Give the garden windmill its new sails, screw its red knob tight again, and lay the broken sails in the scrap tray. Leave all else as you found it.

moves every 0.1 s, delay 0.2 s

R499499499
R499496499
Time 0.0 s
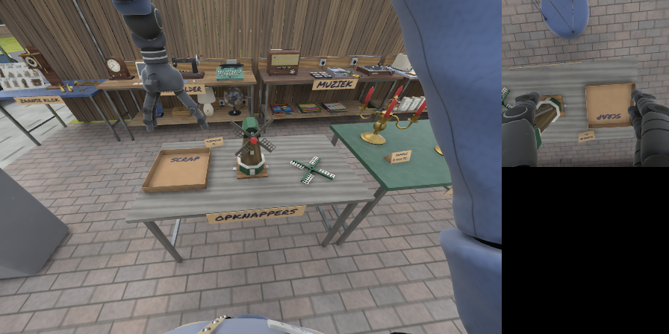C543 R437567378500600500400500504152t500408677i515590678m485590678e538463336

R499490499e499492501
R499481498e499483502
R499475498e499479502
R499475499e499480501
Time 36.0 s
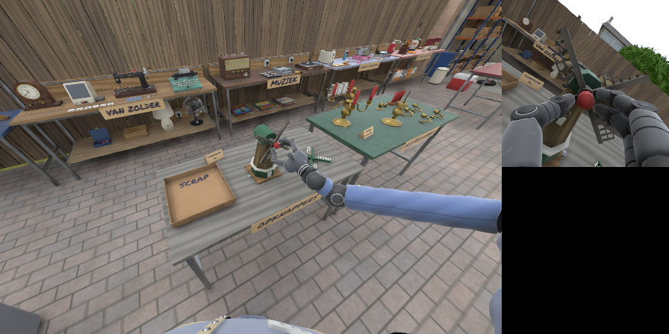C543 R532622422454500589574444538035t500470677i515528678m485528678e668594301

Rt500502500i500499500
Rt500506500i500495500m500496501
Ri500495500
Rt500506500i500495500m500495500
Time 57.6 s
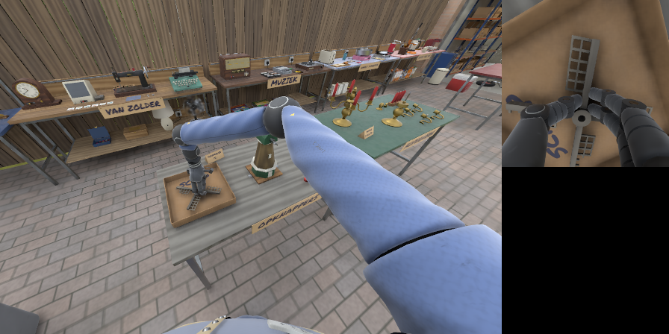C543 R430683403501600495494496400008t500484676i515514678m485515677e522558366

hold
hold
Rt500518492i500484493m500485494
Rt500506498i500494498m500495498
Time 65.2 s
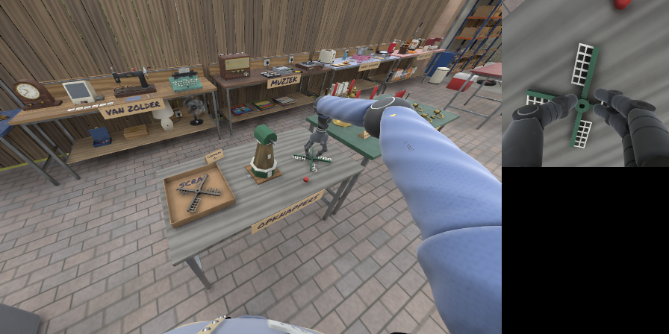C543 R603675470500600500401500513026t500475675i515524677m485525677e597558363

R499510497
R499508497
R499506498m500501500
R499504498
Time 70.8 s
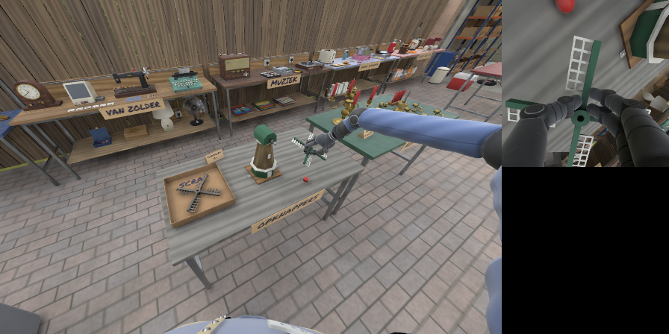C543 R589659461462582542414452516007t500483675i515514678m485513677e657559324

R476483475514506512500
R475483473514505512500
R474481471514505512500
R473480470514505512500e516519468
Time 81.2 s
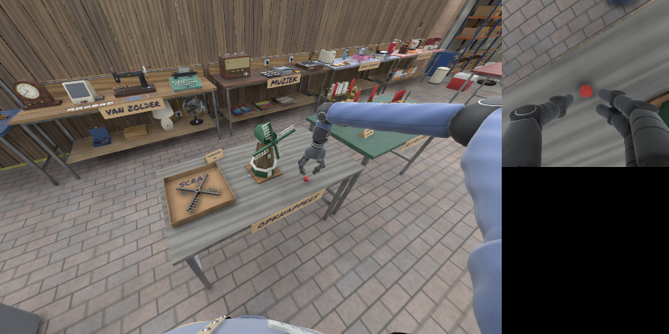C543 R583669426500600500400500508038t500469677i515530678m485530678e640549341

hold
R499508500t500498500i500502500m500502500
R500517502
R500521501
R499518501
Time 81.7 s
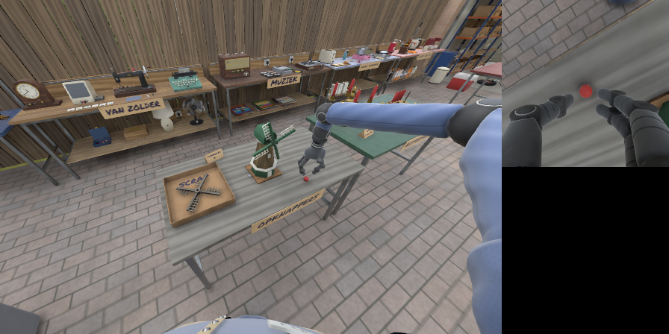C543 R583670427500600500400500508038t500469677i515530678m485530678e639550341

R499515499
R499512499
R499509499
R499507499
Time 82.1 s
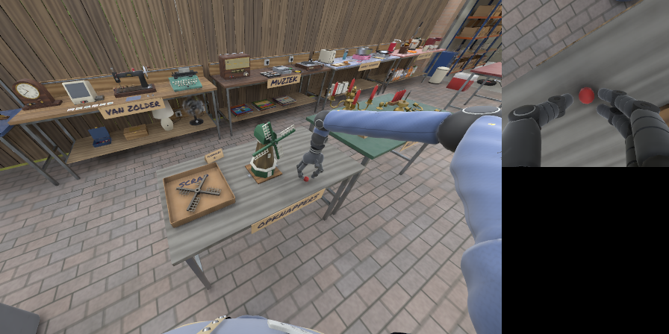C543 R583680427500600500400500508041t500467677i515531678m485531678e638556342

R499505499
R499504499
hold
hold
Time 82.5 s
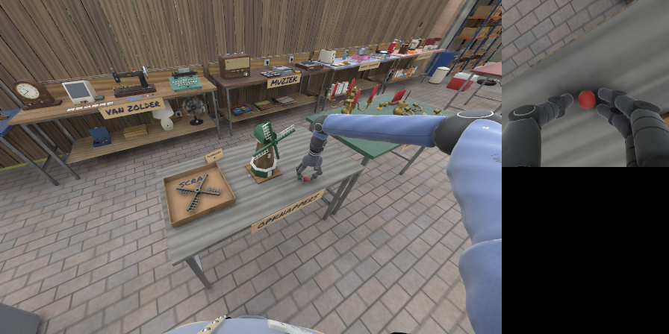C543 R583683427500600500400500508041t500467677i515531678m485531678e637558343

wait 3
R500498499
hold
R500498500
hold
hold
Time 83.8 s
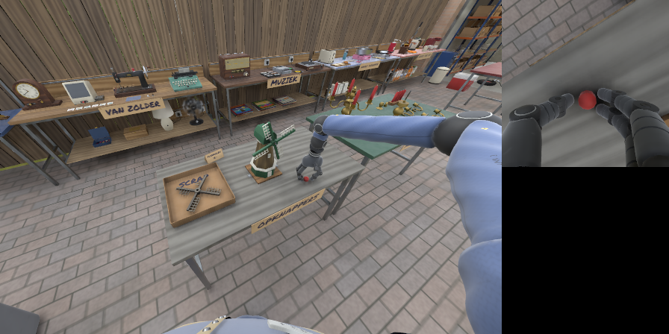C543 R583684427500600500400500508036t500470677i515529678m485529678e637558343

Rt500505500i500495500
Rt500505500i500495500m500495500
Rt500501500i500499500m500495500
Rm500495500
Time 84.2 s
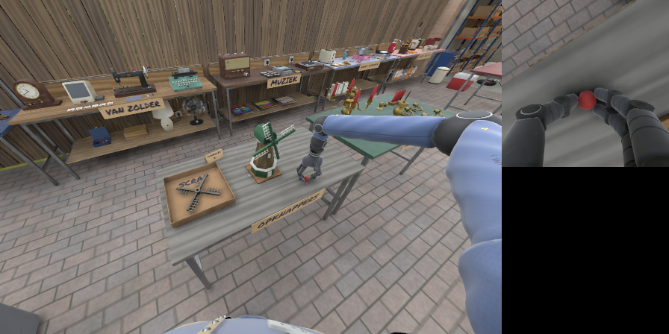C543 R583684427500600500400500508025t500477677i515524678m485524678e637558343

Rt500502499i500498499m500500499
Rt500507498i500494498m500498499
Rt500512496i500491497m500495498
Rt500514495i500489497m500492498
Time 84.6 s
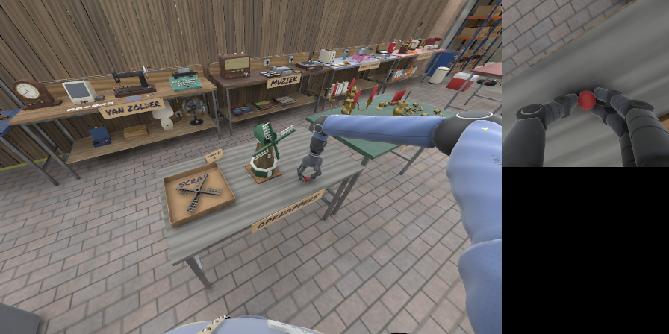C543 R583684427500600500400500508023t500477677i515524678m485521678e637558343

hold
Rt500511496
Rm500492497
hold
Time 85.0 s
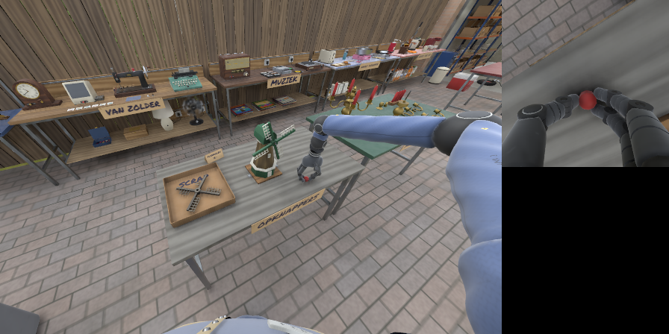C543 R583684427500600500400500508020t500479676i515523678m485521678e637558343

hold
R499493499
R499487499
R499480499
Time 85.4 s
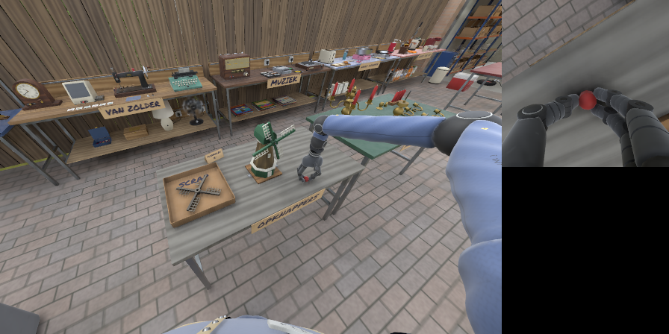C543 R583684427500600500400500508020t500479676i515523678m485521677e637558343

R499477499
R499476499
R499478499
R499487500e498491502
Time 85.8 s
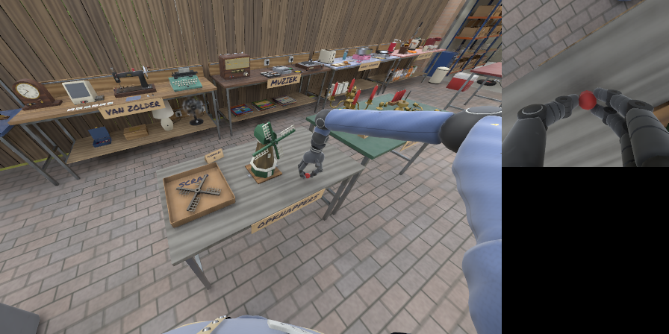C543 R583676427500600500400500508020t500479676i515523678m485520677e639555342

R499495499
hold
R499499499
hold
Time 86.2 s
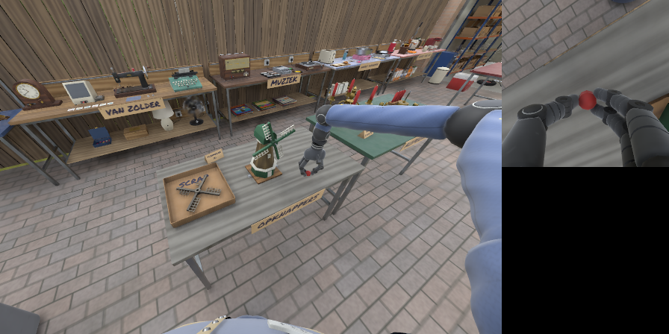C543 R583672427500600500400500508020t500479676i515523678m485520677e639551342

hold
R498493499504499501500
R497488498507498503500
R496484495511497504500
R493483494514496505500
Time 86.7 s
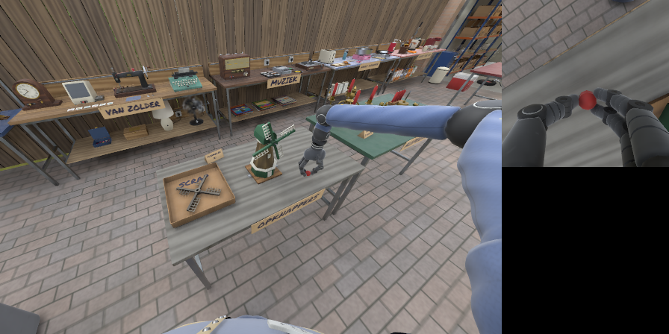C543 R583671427499600502400499508020t500479676i515523678m485520677e641551340

R490482494516496506500
R488483493517496507500
R486484492517495506500
R485484491517495506500
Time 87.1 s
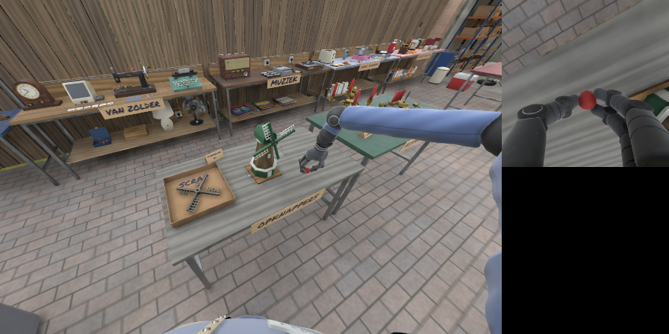C543 R580664426492597521400492502020t500479676i515523678m485520677e653550329

R484484491518495506500e528508467
R484484490518495506500e527510466
R484483489518495506500
R483483489518495505500
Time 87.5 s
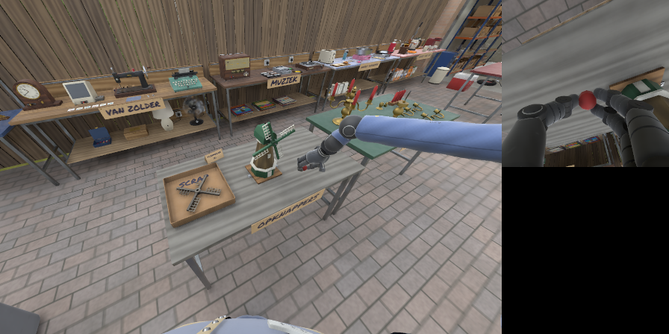C543 R574657424482588545402485491020t500479676i515523678m485520677e666552315

R482482488518495505500
R481482487518495505500
R481481486519495505500
R480480486519495505500
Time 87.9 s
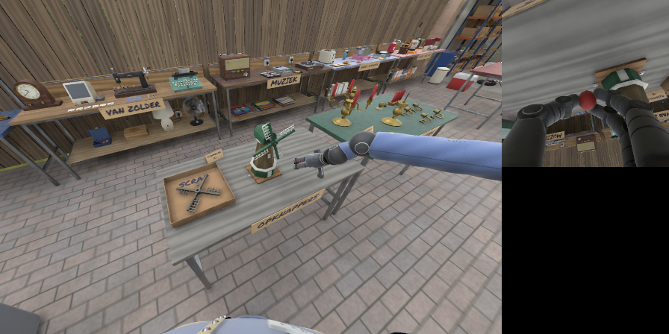C543 R566650420473572564404482480020t500479676i515523678m485520677e674558302

R480478485519495505500e512516475
R479477484519495505500
R478475483519496505500
R478474484519496505500
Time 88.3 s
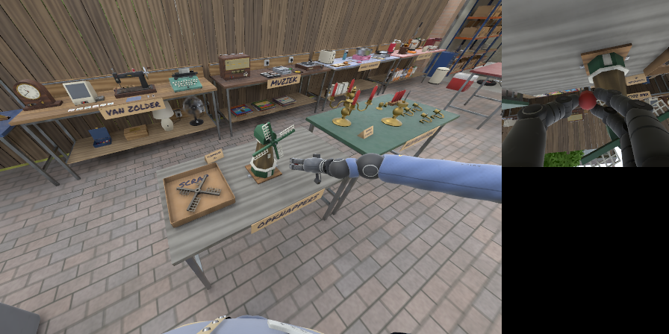C543 R558641414464551578407483469020t500479676i515523678m485520677e680565292

R478474485519496505500i500488496m500493498
R477475487520497506500
R477477493520498506500
R478482501518498505500e486529516
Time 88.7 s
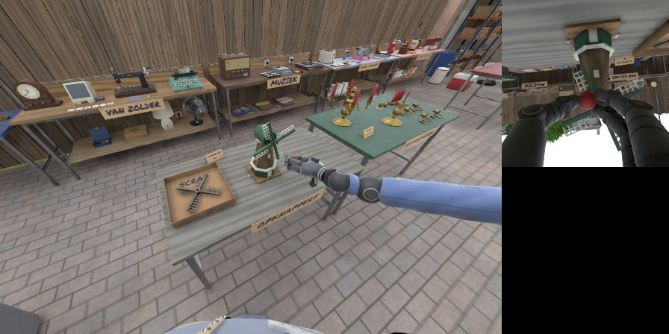C543 R548629408457527586410487459020t500479676i515523678m485520677e681573287

R480489513512498503500e485519521
R483495522506498501500e487509521
R487499522502498500500e490503517
R490499517500498499500e493498513
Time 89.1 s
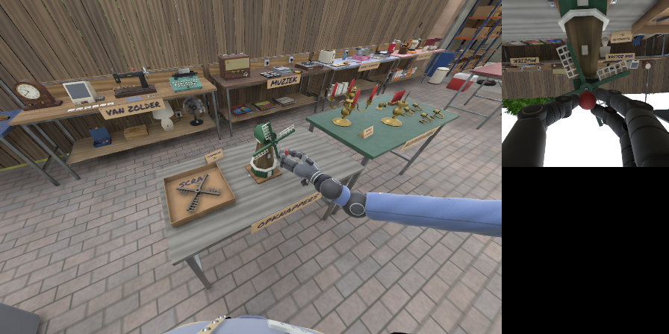C543 R539621409453504588412491454020t500479676i515523678m485520677e676583293

R493498513499498499500e496494509
R495498510499498499500
R497499505499499499500
R498498501
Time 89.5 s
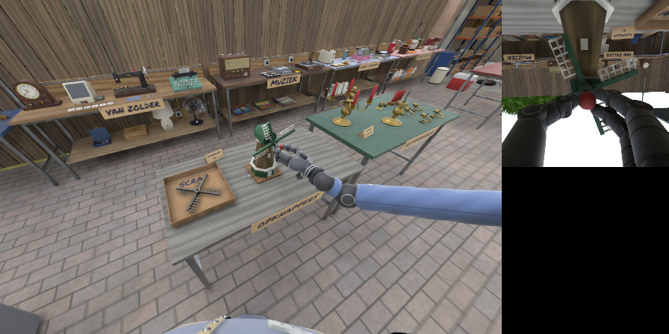C543 R535620417451503587413492451020t500479676i515523678m485520677e673583300

hold
hold
R498499501
R497499503499500500500
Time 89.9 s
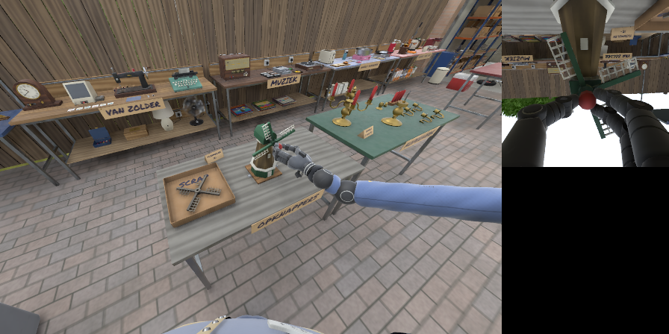C543 R535620419450504586414492450020t500479676i515523678m485520677e672582300

R496499504
R497499503
R497499503
R496498503
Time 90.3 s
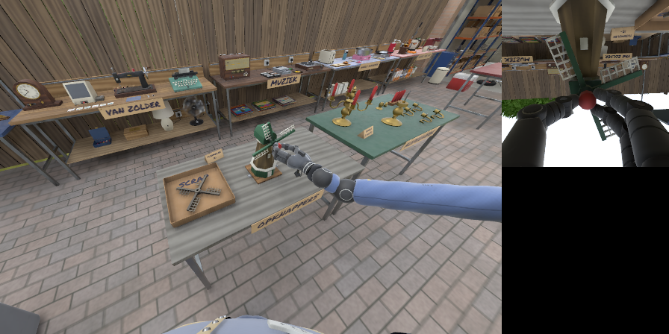C543 R534621420450505586414492450020t500479676i515523678m485520677e672582302

R496498503
R497499503
hold
hold
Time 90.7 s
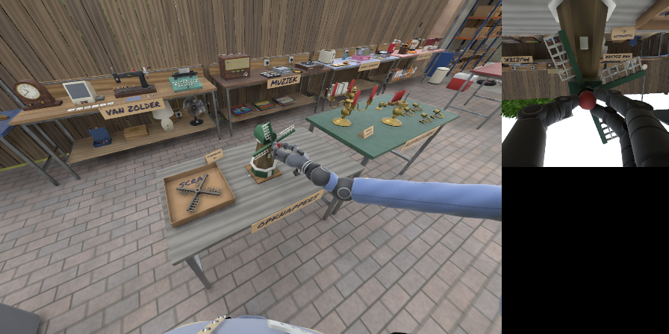C543 R533621422450505586414492450020t500479676i515523678m485520677e671582303

hold
R498499500498500504500
R498499500494500511500
R498500500487500525500e501505497
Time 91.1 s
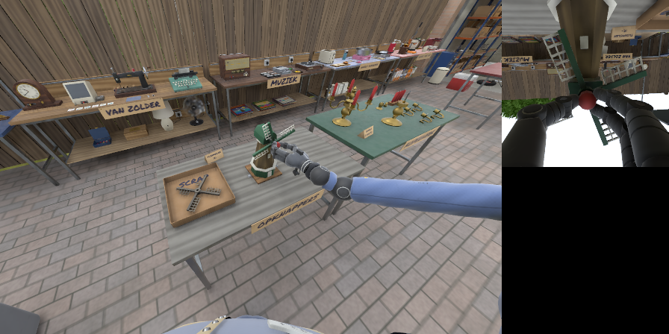C543 R533621423450505586414492450020t500479676i515523678m485520677e670582303

R498500500480501537500
R498501500477501542500
R498500500477500544500e499515495
R497500499477500545500
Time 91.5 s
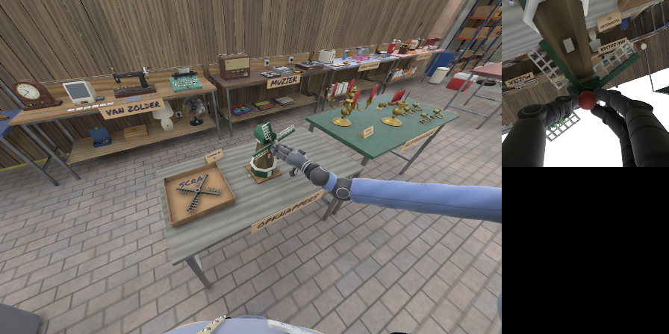C543 R533621423449503586423453456020t500479676i515523678m485520677e670585303

R496500499476500546500e497517496
R496499499476500546500e496516497
R496499499476500545500e496516497
R496499499476500545500e496516497
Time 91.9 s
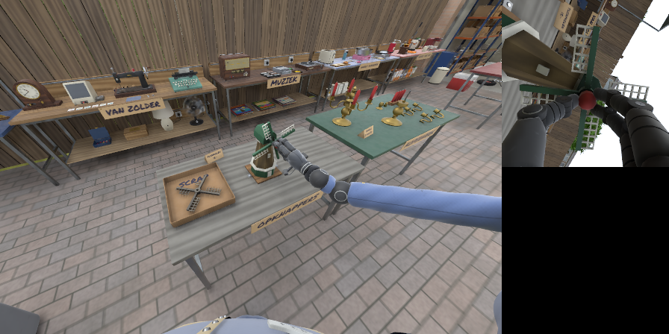C543 R532621423448498586474405482020t500479676i515523678m485520677e669592300

R496498499477501545500e495518497
R495497499477501545500e495517497
R495497499476500545500e495515497
R496496499476500545500e496514497
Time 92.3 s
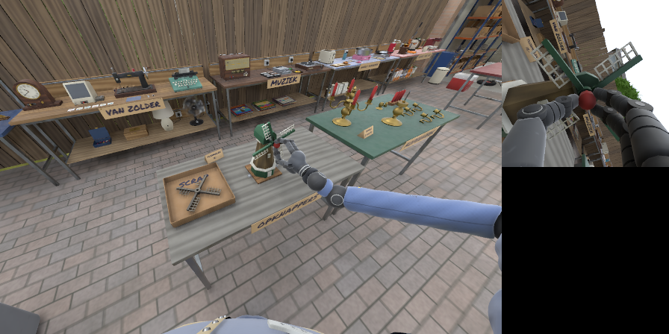C543 R532622423451495587540410517020t500479676i515523678m485520677e668599299

R496496499477501545500e496514497
R497496500477501545500e496512497
R497495500478500543500e497510497
R498496498483500534500e499507496
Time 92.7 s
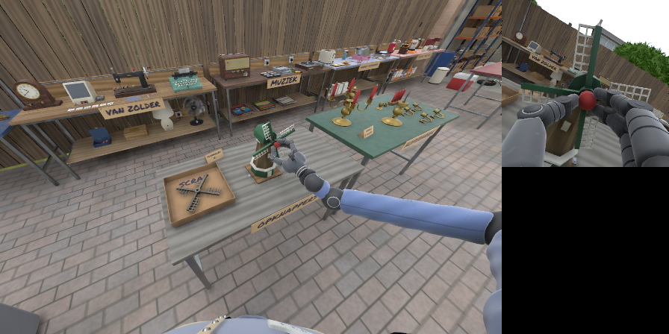C543 R531621422455494589585466540019t500479676i515523678m485520677e666605298

R499496497488501523500
R500496497494500513500
R500497497498500505500
hold
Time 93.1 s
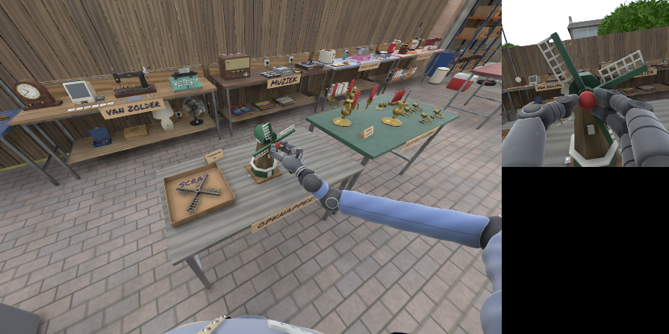C543 R531621422458496591588522542020t500479676i515523678m485520677e665608296

hold
R499497498501500499500t500507498i500493498m500496499
Rt500501500i500499500m500499500
R500497498501500498500t500499500i500501500m500501500
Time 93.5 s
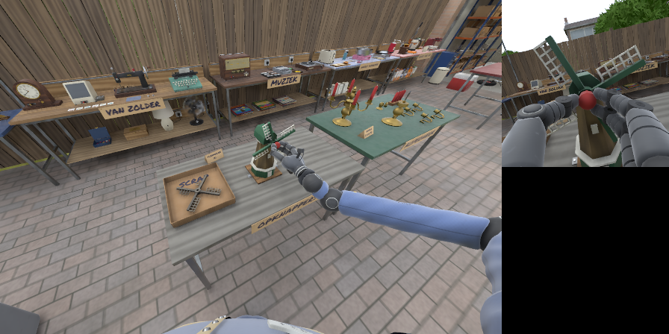C543 R531621422458496591587527541020t500479676i515523678m485520677e665609296

R500497499500499498500t500498500i500502500m500502500
R500498500500498497500t500497499i500504499m500503499
R500498501500497495500t500494500i500505500m500505500
R500499502501497492500t500493500i500503500m500506500
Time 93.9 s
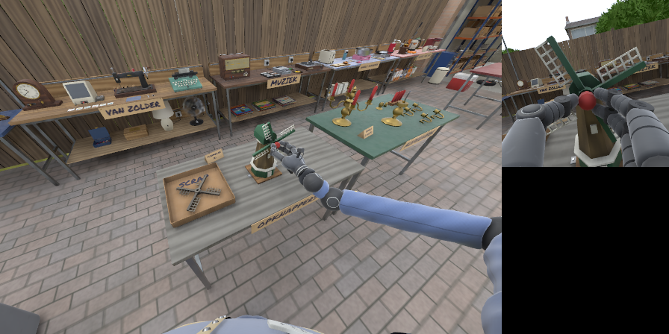C543 R532621422457497590587525542025t500476677i515525679m485523678e666608296

R500499502504498487500t500496500m500504500
R500499500512499475500e505488502
R499499499519499463500
R498498499522499458500
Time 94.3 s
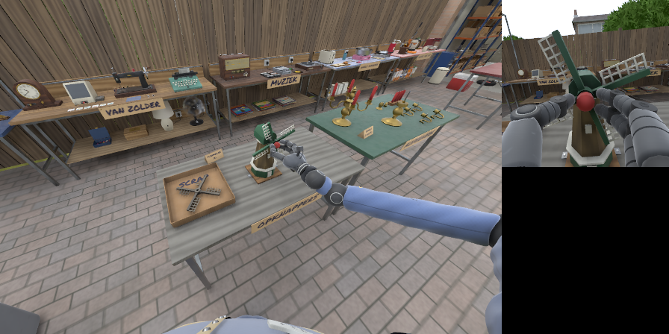C543 R532621423454500589589508546035t500470677i515528678m485528678e667604296

R499498499522499458500e502490503
R499498499522500458500
R499499499523500457500e501490505
R498498499523500457500
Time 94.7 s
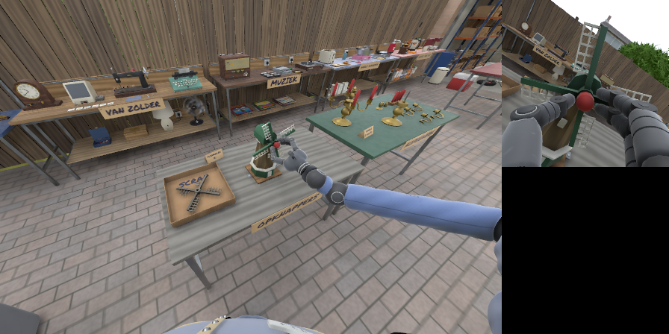C543 R532620423454500589572441538035t500470677i515528678m485528678e668600298

R499498499523500457500e501490504
R499499499522499458500
R499498499522499457500
R499499499522500457500e501491504
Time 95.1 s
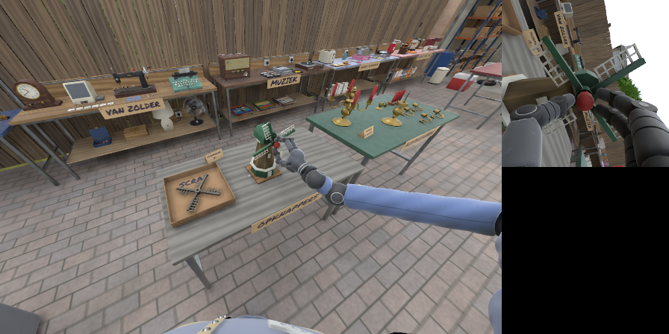C543 R532621423454500589518402509035t500470677i515528678m485528678e668596300

R499498499523500458500
R498499499523500457500e500491505
R499498499523500457500
R499498499523500457500e500490505
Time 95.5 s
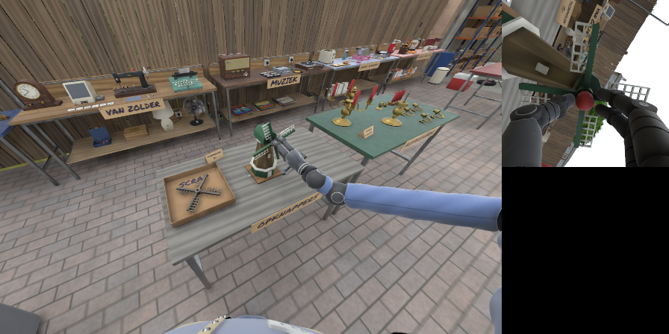C543 R532621423454500589456413477035t500470677i515528678m485528678e668593302

R499499499522500457500
R499499500522500457500
R499499499523499457500e500491504
R499498499523499458500
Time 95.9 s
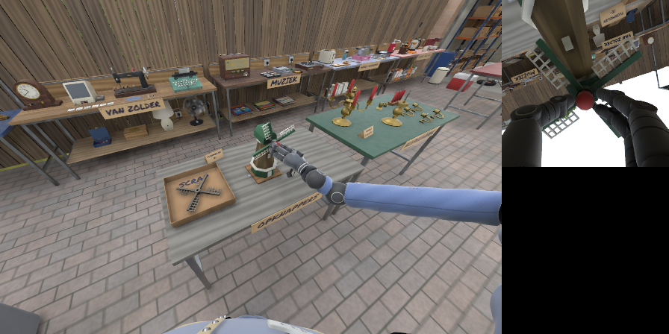C543 R532621423454500589415470456035t500470677i515528678m485528678e668589305

R499498499523500458500e499491505
R499499499523500457500
R499498499523500457500
R499498499522500457500e499490505
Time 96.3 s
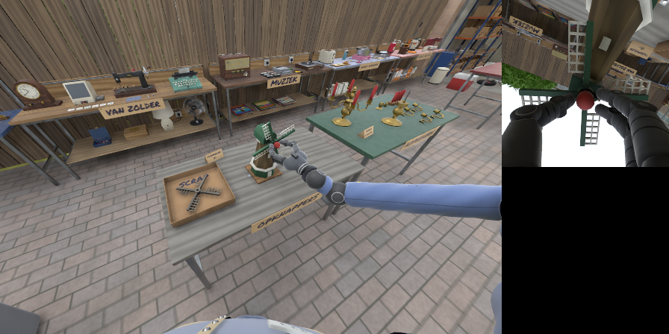C543 R532621423453500588419541458035t500470677i515528678m485528678e667585307

R499499499522500458500
R499498500523500458500e499490505
R499499499523500457500
R499498499523500457500e499490505
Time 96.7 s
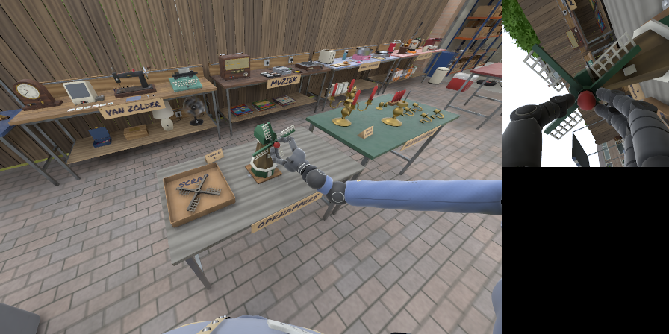C543 R532621423454500589464592481035t500470677i515528678m485528678e667581309

R499499499522500457500
R498498499522499458500e498491505
R498498499517499469500
R499499499508500486500
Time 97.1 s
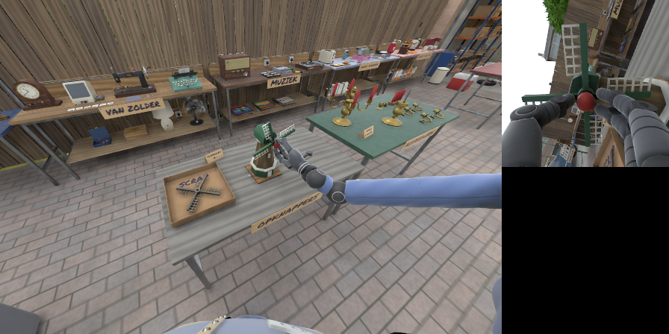C543 R532620423454500589528595515035t500470677i515528678m485528678e666577312

hold
hold
Rt500501500i500499500
Rt500505500i500494500m500496501
hold
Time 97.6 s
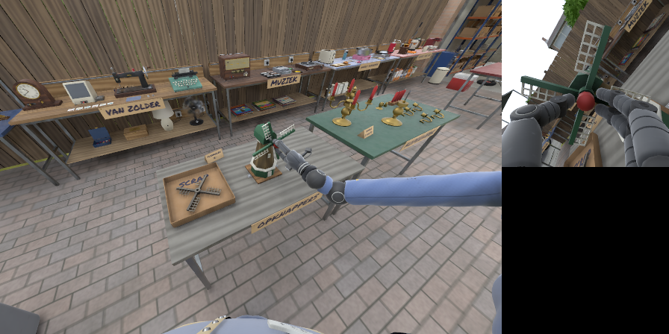C543 R532620423454500589547585525035t500470677i515528678m485528678e666575313

Rt500505500i500494500m500496500
Rt500505500i500494500m500494500
Rt500499500i500494500m500494500
Rt500499500i500499500m500495500
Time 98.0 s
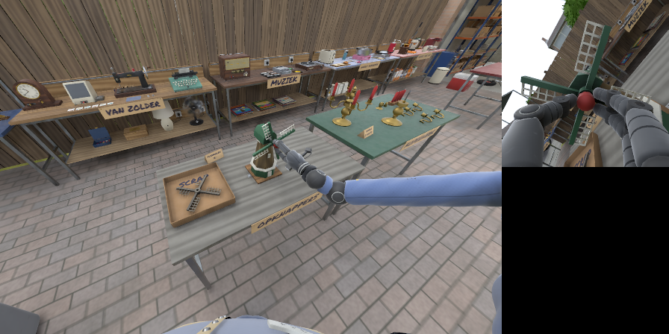C543 R532620423454500589547585524025t500475677i515522678m485524678e666575313

Rm500494500
Rt500508498i500494498m500496499
Rt500517494i500487495m500490496
Rt500521492i500484494m500486494
R499498499494500511500
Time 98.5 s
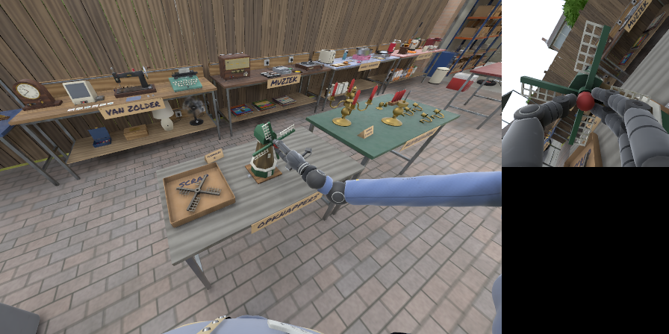C543 R532621423454500589547585524022t500475677i515519678m485519679e666575313

R499498499485500528500m500486494e502504496
R499499499480500539500i500485495
R499499499478500542500t500521491i500483493m500484493e502510494
R499499498477500542500t500525489i500481492m500481492
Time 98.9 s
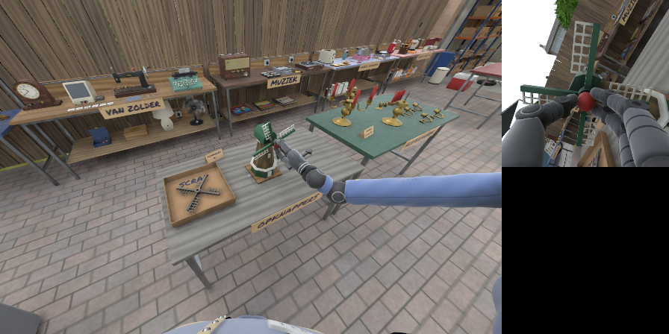C543 R532620423454500589529595515018t500477676i515518678m485519678e666576312

R499498498477500542500t500526488i500480492m500480492e502508494
R498498498478501543500
R498498498478501543500e502510494
R498498498478500542500
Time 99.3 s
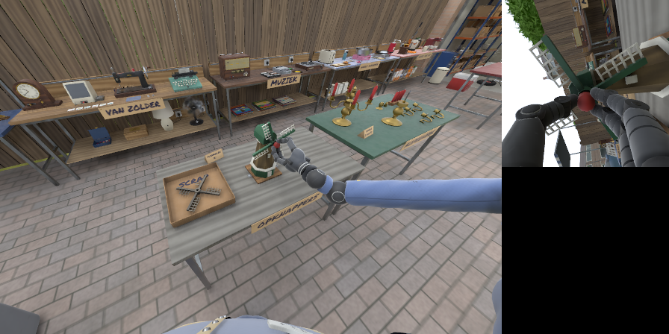C543 R532621423454500589466592482018t500478676i515517678m485518678e667580309

R498498498478500542500e502508494
R498498498478500542500
R498497498478500542500e502507494
R498497498478500543500
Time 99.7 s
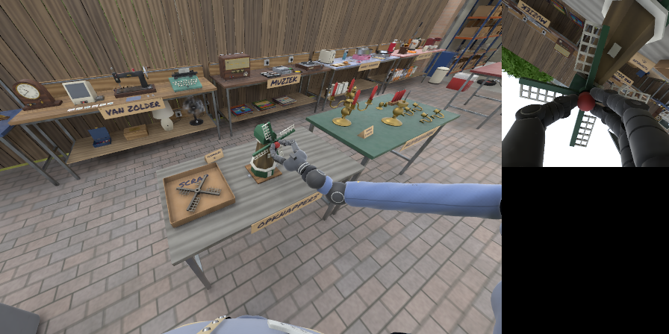C543 R532621423454500589420543458017t500478676i515517678m485518678e667584307

R498497498478501543500e501508495
R498497498478501542500
R498497499478500542500
R499496499478500542500e502506494
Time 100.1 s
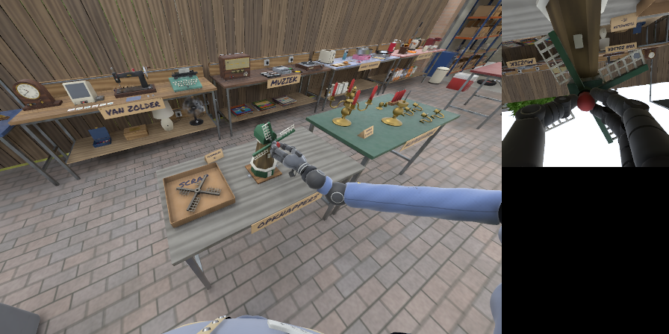C543 R532621423454500589415472456017t500477676i515517678m485518678e667588305

R499496499478500542500e502505495
R499497499478501542500e501507495
R499497499477501543500
R499497499477500543500e501507494
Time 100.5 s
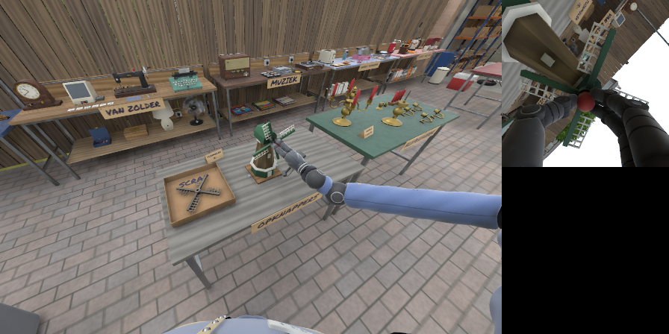C543 R532621423453500589453415475017t500477676i515517678m485518678e668592303

R499497499478500542500
R499497499478501542500e501507495
R500497499478501542500
R500497499478500542500e501507494
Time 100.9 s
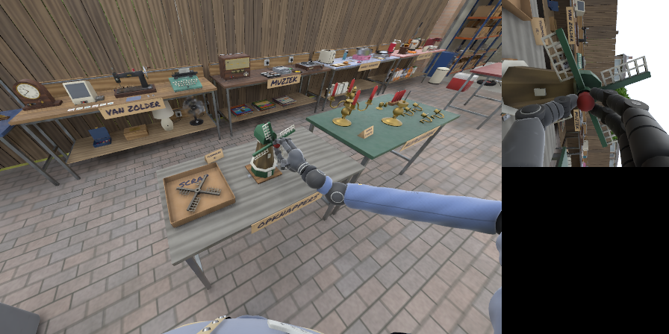C543 R532621423453500588515401508017t500477676i515516678m485518678e668596300

R500498499478500542500
R500498499478500542500e500507494
R499498499478501542500
R499498499477501542500e500507495
